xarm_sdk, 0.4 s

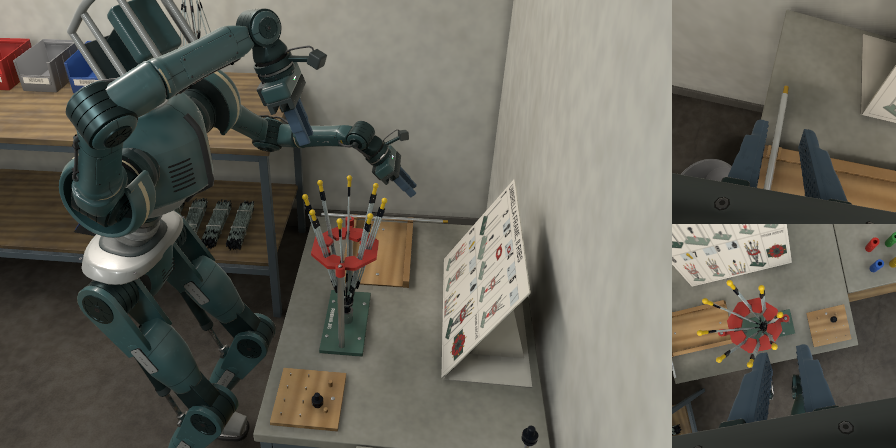R 427 -102 552, 34 4 -94, 17 -99 2, 24. L 532 425 130, 66 11 -75, 17 -99 0, 30. Base. Camera 828 -1162 1149, -25 78 -58, 95 30 -2
right.set_servo_cartesian([426.8, -102.1, 551.6, 178.8, -19.8, 9.9])
right.set_gripper_position(186)
left.set_servo_cartesian([531.7, 424.5, 129.8, 179.6, -41.8, 10.0])
left.set_gripper_position(230)
base.move(0.0, 0.0, 0.0)

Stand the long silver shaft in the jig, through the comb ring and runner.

right.set_servo_cartesian([426.6, -102.0, 551.7, 178.8, -19.8, 10.0])
left.set_servo_cartesian([529.1, 423.5, 121.6, 179.6, -36.8, 10.0])
base.move(-0.1, 0.1, 0.0)
